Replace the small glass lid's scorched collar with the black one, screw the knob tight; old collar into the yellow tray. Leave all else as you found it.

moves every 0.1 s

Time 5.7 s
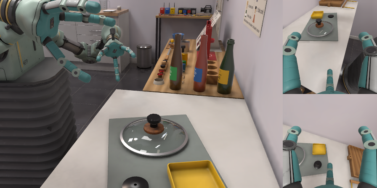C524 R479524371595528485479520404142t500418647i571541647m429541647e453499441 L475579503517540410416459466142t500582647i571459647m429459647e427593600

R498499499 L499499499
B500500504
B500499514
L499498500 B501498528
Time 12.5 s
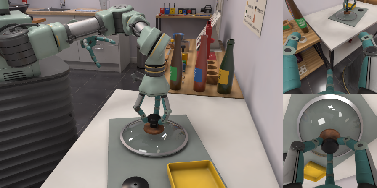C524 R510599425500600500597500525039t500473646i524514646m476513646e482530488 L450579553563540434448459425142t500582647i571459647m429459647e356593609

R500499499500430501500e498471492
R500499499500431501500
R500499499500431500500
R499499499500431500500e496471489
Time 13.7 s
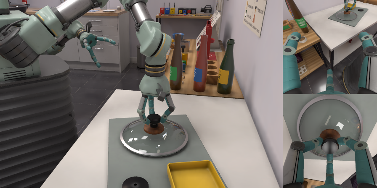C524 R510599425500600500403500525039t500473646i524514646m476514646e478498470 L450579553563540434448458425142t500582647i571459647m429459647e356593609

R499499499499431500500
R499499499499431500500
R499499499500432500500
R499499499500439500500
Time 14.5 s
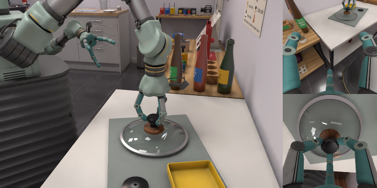C524 R510599425500600500442500419039t500473646i524514646m476514646e475485451 L450579553563540434448459425142t500582647i571459647m429459647e356593609

hold
hold
R499499499500505500500t500506498i493495498m508496498
R499498499500511500500t500501500i499500500m501500500
R499498499500523500500t500499500i501501500m499501500
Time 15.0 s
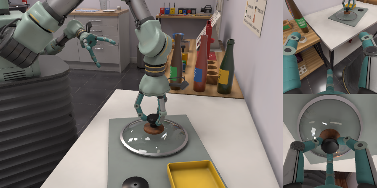C524 R510599425500600500441500420040t500472646i524514646m476514646e475485452 L450579553563540434448459425142t500582647i571459647m429459647e356593609

R499499499500534500500t500498500i502501500m498501500
R499499499500550500500t500497500i503502500m497501500
R499499499500562500500t500495500i504503500m496502500
R499499499500570499500t500495500i503502500m496502500e507526538
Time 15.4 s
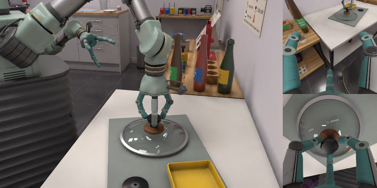C524 R510599425500600500407500463048t500468647i528516646m472516646e476490461 L450579553563540434448459425142t500582647i571459647m429459647e356593609

R500499500500573499500t500497500
R499499500500573499500
R499499500500573500500e507533532
R499499500500573500500
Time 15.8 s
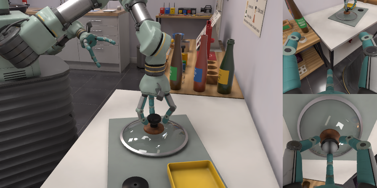C524 R510599425500600500413500549053t500465647i529517646m470518646e478500473 L450579553563540434448458425142t500582647i571459647m429459647e356593609

R499499499500573500500i501500500
R499499499500573500500
R499499499500573500500e505533519
R499499500500573499500
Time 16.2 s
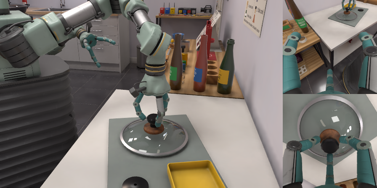C524 R510599425500600500472500596054t500465647i530517646m469518646e480512481 L450579553563540434448459425142t500582647i571459647m429459647e356593609

R499499500500573499500
R499499499500573499500
R499499499501573500500e504532510
R500499499501573500500
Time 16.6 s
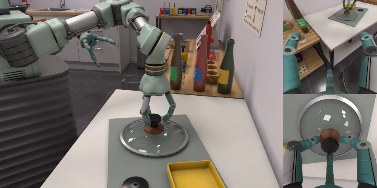C524 R510599425500600500565500576054t500465647i530517646m469518646e481523486 L450579553563540434448458425142t500582647i571459647m429459647e356593609

R499499499501573500500
R499500499500574500500e503534506
R499500499500574500500
R499499499500573500500
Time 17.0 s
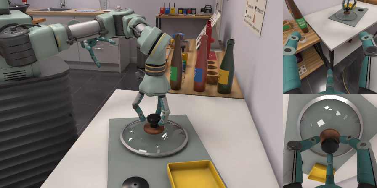C524 R510599425500600500600500496054t500465647i530517646m469518646e483534488 L450579553563540434448459425142t500582647i571459647m429459647e356593609

R499499499500573499500e501532503
R499499499500573499500
R499499499500572499500
R499499499500563500500
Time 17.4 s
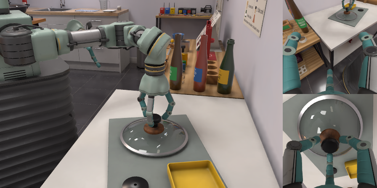C524 R510599425500600500560500420054t500465647i530517646m469518646e483545489 L450579553563540434448459425142t500582647i571459647m429459647e356593609

R500499499500552500500e501522497
R500500499500532500500
hold
R499499499
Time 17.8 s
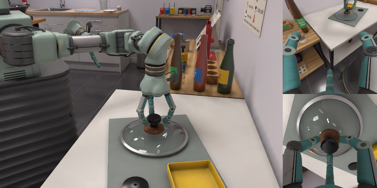C524 R511599425500600500517500401054t500465647i530517646m469518646e483551488 L450579553563540434448458425142t500582647i571459647m429459647e356593609

hold
hold
R499499500501498500500t500505500i496498500m504498500
R499499500501496500500
R499498500500489500500t500505500i496498500m504498500
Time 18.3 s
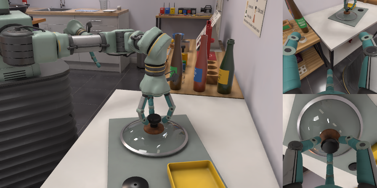C524 R510599425500600500519500402048t500469647i528516646m472516646e483550488 L450579553563540434448459425142t500582647i571459647m429459647e356593609

R499499499500480500500t500505500i496498500m504498500
R499499499500463500500i496498500m504498500
R499500499500447500500t500502499i498499499m502499499
R499499499500435500500t500507497i492495497m508495497e498472503
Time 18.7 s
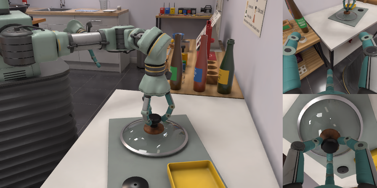C524 R510599425500600500554500416042t500472647i525515647m474514647e483546488 L450579553563540434448458425142t500582647i571459647m429459647e356593609

R499500500500431500500t500512495i486491494m514492494
R499499499500430500500t500513495i485490493m516492493
R499499499500430500500e498470498
R499498499500431500500
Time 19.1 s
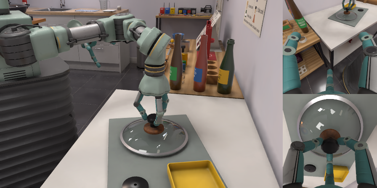C524 R510599425500600500599500484039t500473646i524514646m475514646e483536489 L450579553563540434448458425142t500582647i571459647m429459647e356593609

R500498500500431500500i486490494
R500499500500431500500m515493494
R500499500500430500500e497471494
R499499500500430500500
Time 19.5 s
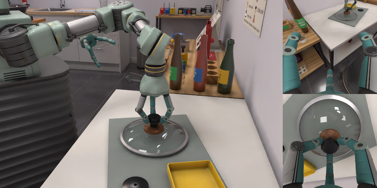C524 R510599425500600500578500563039t500473646i524514646m475514646e482525487 L450579553563540434448459425142t500582647i571459647m429459647e356593609

R499498500500431500500
R499498500500431500500e496471489
R499499500500431500500
R499499500500430500500
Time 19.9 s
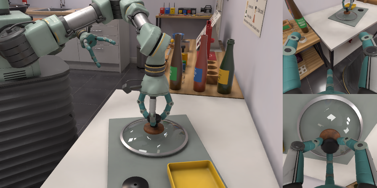C524 R510599425500600500505500600039t500473646i524514646m476514646e481514483 L450579553563540434448458425142t500582647i571459647m429459647e356593609

R499498500500431500500e496471483
R499498500500431500500
R499499500500431500500
R499499500499430500500e495471476
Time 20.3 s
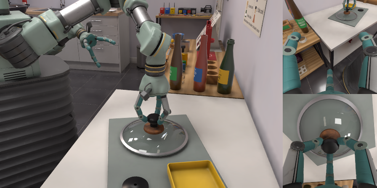C524 R510599425500600500429500571039t500473646i524514646m476514646e479504476 L450579553563540434448459425142t500582647i571459647m429459647e356593609

R499499500499430500500
R499499500500431500500
R499499499500431500500
R499499499500431501500
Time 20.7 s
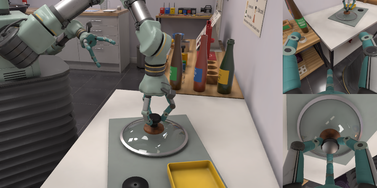C524 R510599425500600500400500504039t500473646i524514646m476514645e477493466 L450579553563540434448459425142t500582647i571459647m429459647e356593609

R499499499500432500500
R499499499500439500500
R499499499500450500500
R499499499500468500500
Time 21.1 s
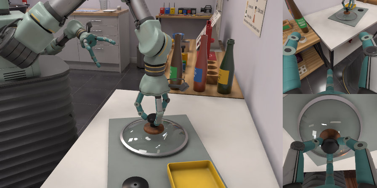C524 R510599425500600500432500427039t500473646i524514646m476514645e475486454 L450579553563540434448458425142t500582647i571459647m429459647e356593609

hold
Rt500512496i486490494
hold
hold
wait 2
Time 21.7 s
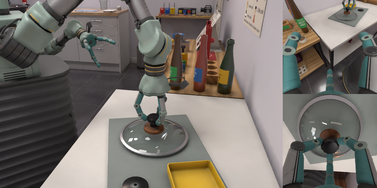C524 R510599425500600500442500419039t500473646i524513646m476514645e475485452 L450579553563540434448458425142t500582647i571459647m429459647e356593609

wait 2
R499499498500504500500t500506498i493495497m508497498
R499498498500510500500t500501500i499500500m501500500
R499498499500522500500t500499500i501501500m499501500
R499499499500534500500t500498500i502502500m498501500
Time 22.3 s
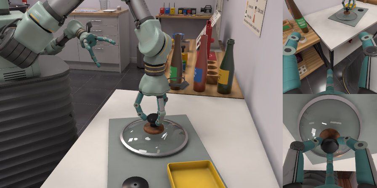C524 R510599425500600500436500423041t500471647i525513646m475514646e475486453 L450579553563540434448458425142t500582647i571459647m429459647e356593609

R499499499500550500500t500497500i503502500m497502500
R499499499500562500500t500497500i503502500m496501500
R499499500500570500500t500497499m497501500
R499499500500572500500
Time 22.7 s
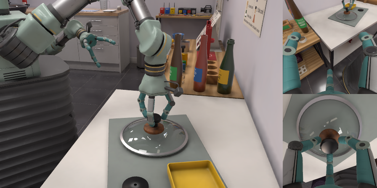C524 R510599425500600500404500473049t500468647i528516646m472516646e477492464 L450579553563540434448459425142t500582647i571459647m429459647e356593609

R499499500500573500500t500498500i501501500m499501500e507531535
R499499499500573500500i501501500
R499499499500573500500
R499499499500573500500e505534527
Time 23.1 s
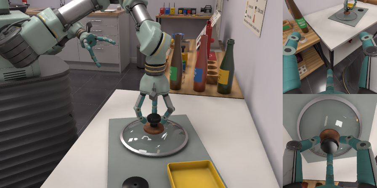C524 R510599425500600500426500567052t500465646i530517646m470517646e479503476 L450579553563540434448459425142t500582647i571459647m429459647e356593609

R499499500500573499500
R499499500500573500500
R499499499500573500500e504533518
R500499499500573500500
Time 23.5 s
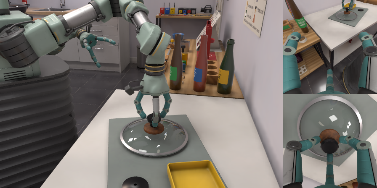C524 R510599425500600500494500600053t500465646i530517646m470517646e481515483 L450579553563540434448458425142t500582647i571459647m429459647e356593609

R499499499500573500500
R499500499500573500500e504533510
R499499499500573500500
R499499499500573499500
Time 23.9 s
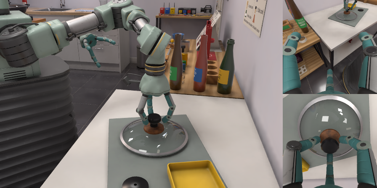C524 R510599425500600500573500568053t500465646i530517646m470517646e482526487 L450579553563540434448459425142t500582647i571459647m429459647e356593609

R499499499500574499500e503533505
R499500499500574499500
R499499499500573500500
R499499500500573500500e502532501
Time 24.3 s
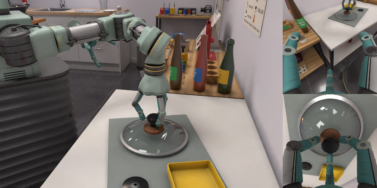C524 R510599425500600500599500485053t500465646i530517646m470517646e483537489 L450579553563540434448458425142t500582647i571459647m429459647e356593609

R499499500501573500500
R499500499500572499500
R499500499500563499500
R499499499500552500500
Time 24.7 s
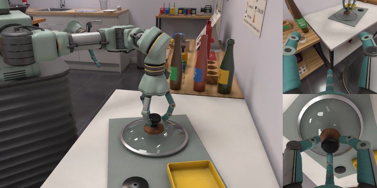C524 R510599425500600500544500410053t500465646i530517646m470517646e483549489 L450579553563540434448459425142t500582647i571459647m429459647e356593609

R500499499501532500500e501510498
hold
hold
R499498499500500499500
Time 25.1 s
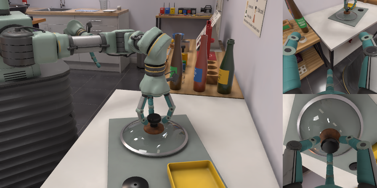C524 R510599425500600500517500401053t500465646i530517646m470517646e483551488 L450579553563540434448458425142t500582647i571459647m429459647e357594609

hold
hold
R500499500500498500500t500504500i497499500m503499500
R500499500500496500500i496498500m503498500
